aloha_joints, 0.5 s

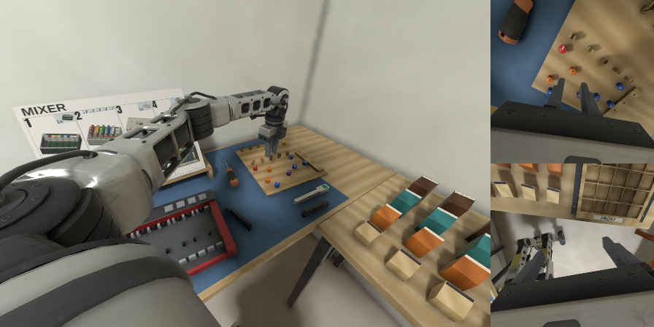R joints 34 102 -14 119 -71 103 -153, 293 -407 247, 0 0 -100, 0 -100 0, 110. L joints 87 35 -86 49 -93 90 99, 588 328 106, 0 -1 -100, 100 -9 0, 30. Torso joints 396. Base. Head 40 37. Camera 106 56 463, 61 51 -61, 64 -77 0
[1.516, 0.615, -1.504, 0.856, -1.621, 1.570, 1.722, 0.27, 0.600, 1.772, -0.248, 2.082, -1.243, 1.796, -2.677, 1.00, 0.396, 0.000, 0.000, 0.000, 0.699, 0.650]

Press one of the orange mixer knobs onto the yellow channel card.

[1.431, 0.602, -1.516, 0.832, -1.640, 1.471, 1.717, 0.27, 0.601, 1.774, -0.250, 2.082, -1.242, 1.795, -2.678, 1.00, 0.396, 0.000, 0.000, 0.000, 0.699, 0.650]
